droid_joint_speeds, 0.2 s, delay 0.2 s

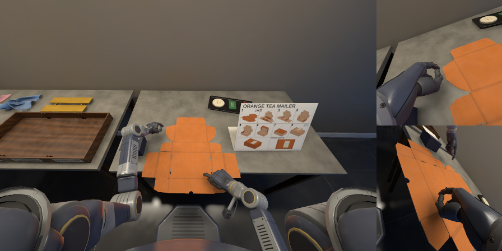R joints -10 -38 10 112 46 -43 -63, 283 -138 820, 15 7 -99, 75 65 16, 0, tips 33 78 94, 29 109 121, 5 40 64, -9 37 59, -22 37 54. L joints 7 19 3 76 23 -60 -4, 567 182 856, 1 -37 -93, -100 -5 1, 0, tips 33 -78 95, 29 -110 121, 5 -40 64, -10 -38 59, -22 -38 54. Torso joints 670. Base. Head 0 52. Camera 107 0 1525, 62 0 -78, 0 -100 0

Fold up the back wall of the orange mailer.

[-0.04, -0.13, -0.13, -0.09, 0.07, 0.14, -0.18, 1.00, 0.000, 0.000, 0.000, 0.000, 0.000, 0.000, 0.000, 0.000, 0.000, 0.000, 0.000, 0.000, 0.000, 0.000, 0.000, 0.16, 0.58, 0.24, -1.07, 0.56, -0.22, -0.10, 1.00, 0.000, 0.000, 0.000, 0.000, 0.000, 0.000, 0.000, 0.000, 0.000, 0.000, 0.000, 0.000, 0.000, 0.000, 0.000, 0.000, 0.000, 0.000, 0.00, 0.00, 0.00]
